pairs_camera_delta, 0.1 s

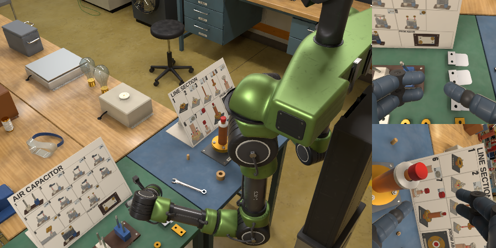R 211 -64 1709, -74 22 64, -41 -90 -16, 60, tips 0 -39 145, 12 38 147, -12 38 147. L -175 279 1377, -42 28 86, 73 -47 51, 23, tips 0 21 129, 12 -20 131, -12 -20 130. Base. Camera 2200, -4 -75 -66

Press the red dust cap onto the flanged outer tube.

R: position x=+19 y=+7 z=+3 rotation rx=-12.9 ry=+9.9 rz=+16.4 grip=+1 thumb thumb_x=+0 thumb_y=+0 thumb_z=+0 index index_x=+0 index_y=+0 index_z=+0 middle middle_x=+0 middle_y=+0 middle_z=+0 | L: position x=+0 y=+0 z=+0 thumb thumb_x=+0 thumb_y=-1 thumb_z=+0 index index_x=+0 index_y=+0 index_z=+0 middle middle_x=+0 middle_y=+0 middle_z=+0 | base forward=+0 left=+0 turn_left=+0.0
